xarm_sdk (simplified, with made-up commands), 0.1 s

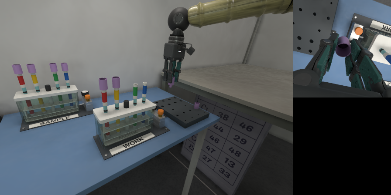R 696 -216 1090, 0 0 -100, -2 100 0, 26. Camera 272 218 1244, 74 -53 -40, -56 -83 6
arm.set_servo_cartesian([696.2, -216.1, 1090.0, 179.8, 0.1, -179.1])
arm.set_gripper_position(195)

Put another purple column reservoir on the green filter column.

arm.set_servo_cartesian([699.7, -168.1, 1120.4, 179.6, 0.2, -179.0])
arm.set_gripper_position(0)
